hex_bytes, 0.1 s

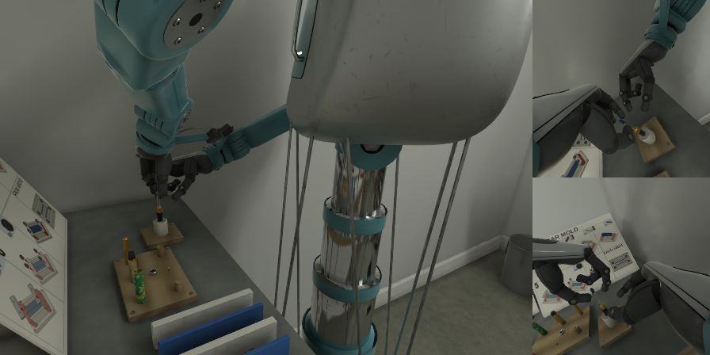R -205 276 656, -13 46 -88, -99 0 14, 12, tips 15 27 124, 15 66 125, 6 44 74. L -214 256 611, -7 100 6, 58 9 -81, 8, tips 19 -31 114, 17 -66 120, 4 -41 79. Base. Camera 1157, 1 33 94, 100 -3 0

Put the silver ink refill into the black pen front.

800800800800800800DF380080080080080080080080080080080080080080080018A7F982C7FF7F27CA7F9816738831800800800
